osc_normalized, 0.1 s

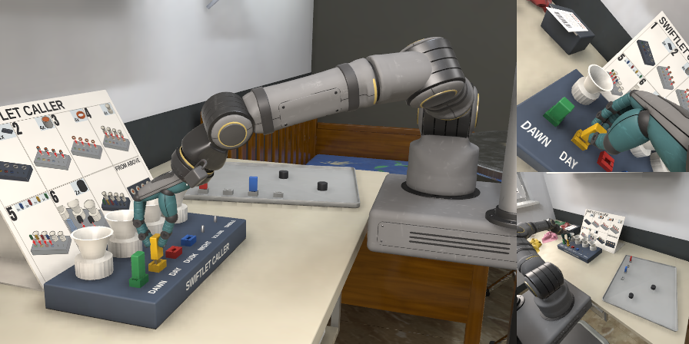R 461 427 88, 2 1 -100, 100 -3 2, 7, tips 13 30 104, 20 49 105, 5 50 105. Base. Camera 68 1139 395, 30 -92 -24, -95 -31 1

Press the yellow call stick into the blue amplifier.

[0.000, 0.001, -0.017, 0.000, 0.000, 0.000, 1.00, 0.000, 0.000, 0.000, 0.000, 0.000, 0.000, 0.000, 0.000, 0.000, 0.000, 0.000, 0.000]
